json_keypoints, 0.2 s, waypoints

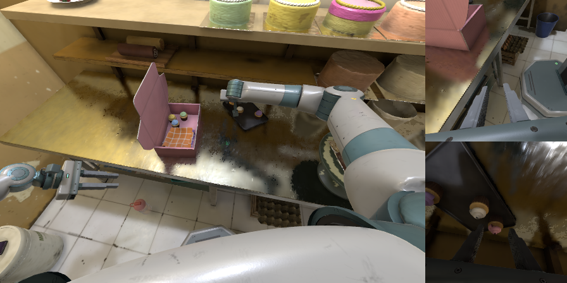R 783 -265 77, 62 -22 -76, 33 95 -1, 54. L 445 335 38, 10 -70 -70, -99 -14 0, 33. Base. Head -12 54. Camera 127 -13 661, 57 -12 -81, -20 -98 0
{"right": {"points": [708.8, -238.4, 167.7, 770.6, -299.7, 77.1, 794.9, -229.4, 76.7]}, "left": {"points": [433.4, 419.8, 122.3, 418.9, 331.7, 37.8, 471.7, 339.2, 37.8]}, "base": [0.0, 0.0, 0.000], "head": [-0.201, 0.948]}

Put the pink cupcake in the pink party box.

{"right": {"points": [718.4, -244.5, 158.5, 780.5, -305.7, 68.1, 804.7, -235.4, 67.7]}, "left": {"points": [433.4, 419.8, 122.4, 418.9, 331.7, 37.9, 471.7, 339.1, 37.9]}, "base": [0.0, -0.1, 0.000]}
